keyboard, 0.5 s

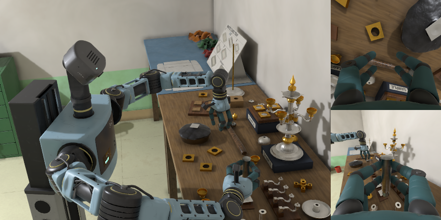R 204 733 1025, 40 0 92, 92 -2 -40, 14, tips 19 -14 131, 19 17 130, -19 16 130, -19 -15 130. L 192 858 1547, 3 100 2, -44 -1 90, 42, tips 19 29 131, 19 -29 131, -19 -29 131, -19 29 131. Base. Camera 967, -3 45 89, 100 6 0

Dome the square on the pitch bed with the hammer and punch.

R> x14 L> d58 f13 s39 q48
